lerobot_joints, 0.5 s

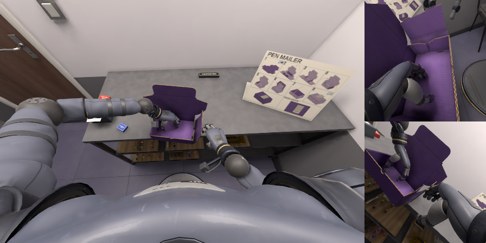R joints -27 34 -31 141 156 53 -139, 336 -136 897, 35 7 -94, 91 22 35, 51, tips 15 15 125, 21 80 125, 4 82 125, -13 83 122, -27 83 111. L joints 69 35 -107 95 87 -34 -13, 436 48 823, -19 3 -98, -32 94 9, 54, tips 15 -13 125, 21 -81 125, 4 -83 125, -13 -82 122, -27 -83 110. Torso joints 766. Base. Head -3 60. Camera 115 -6 1460, 50 -2 -87, -5 -100 0
{"right_j1.pos": -26.9, "right_j2.pos": 34.2, "right_j3.pos": -30.8, "right_j4.pos": 141.2, "right_j5.pos": 156.4, "right_j6.pos": 52.6, "right_j7.pos": -138.7, "right_grip.pos": 53, "right_thumb_x.pos": 15.2, "right_thumb_y.pos": 15.0, "right_thumb_z.pos": 124.7, "right_index_x.pos": 20.8, "right_index_y.pos": 80.3, "right_index_z.pos": 125.3, "right_middle_x.pos": 4.2, "right_middle_y.pos": 82.3, "right_middle_z.pos": 125.4, "right_ring_x.pos": -12.7, "right_ring_y.pos": 83.5, "right_ring_z.pos": 121.8, "right_little_x.pos": -27.4, "right_little_y.pos": 83.4, "right_little_z.pos": 110.8, "left_j1.pos": 69.3, "left_j2.pos": 34.6, "left_j3.pos": -106.6, "left_j4.pos": 94.6, "left_j5.pos": 87.3, "left_j6.pos": -33.6, "left_j7.pos": -13.0, "left_grip.pos": 56, "left_thumb_x.pos": 15.2, "left_thumb_y.pos": -13.2, "left_thumb_z.pos": 124.6, "left_index_x.pos": 21.0, "left_index_y.pos": -80.5, "left_index_z.pos": 125.0, "left_middle_x.pos": 3.9, "left_middle_y.pos": -82.8, "left_middle_z.pos": 125.5, "left_ring_x.pos": -12.8, "left_ring_y.pos": -81.5, "left_ring_z.pos": 121.7, "left_little_x.pos": -27.2, "left_little_y.pos": -82.6, "left_little_z.pos": 109.6, "t1.pos": 766.0, "forward.pos": 0.0, "left.pos": 0.0, "turn_left.pos": 0.0, "pan.pos": -3.0, "tilt.pos": 60.3}

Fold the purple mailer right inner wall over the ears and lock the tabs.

{"right_j1.pos": 2.8, "right_j2.pos": 53.3, "right_j3.pos": -56.5, "right_j4.pos": 141.2, "right_j5.pos": 163.8, "right_j6.pos": 58.7, "right_j7.pos": -120.3, "right_grip.pos": 81, "right_thumb_x.pos": 15.2, "right_thumb_y.pos": 1.9, "right_thumb_z.pos": 124.8, "right_index_x.pos": 21.5, "right_index_y.pos": 97.7, "right_index_z.pos": 124.6, "right_middle_x.pos": 3.6, "right_middle_y.pos": 91.6, "right_middle_z.pos": 125.4, "right_ring_x.pos": -12.8, "right_ring_y.pos": 92.3, "right_ring_z.pos": 122.0, "right_little_x.pos": -27.1, "right_little_y.pos": 92.7, "right_little_z.pos": 107.9, "left_j1.pos": 69.0, "left_j2.pos": 34.2, "left_j3.pos": -107.3, "left_j4.pos": 93.5, "left_j5.pos": 87.8, "left_j6.pos": -34.8, "left_j7.pos": -13.1, "left_grip.pos": 52, "left_thumb_x.pos": 15.5, "left_thumb_y.pos": -13.5, "left_thumb_z.pos": 124.6, "left_index_x.pos": 20.9, "left_index_y.pos": -80.7, "left_index_z.pos": 125.1, "left_middle_x.pos": 2.9, "left_middle_y.pos": -76.5, "left_middle_z.pos": 126.6, "left_ring_x.pos": -12.8, "left_ring_y.pos": -82.1, "left_ring_z.pos": 121.7, "left_little_x.pos": -27.1, "left_little_y.pos": -82.5, "left_little_z.pos": 109.6, "t1.pos": 765.4, "forward.pos": 0.0, "left.pos": 0.0, "turn_left.pos": 0.0, "pan.pos": -3.0, "tilt.pos": 60.3}
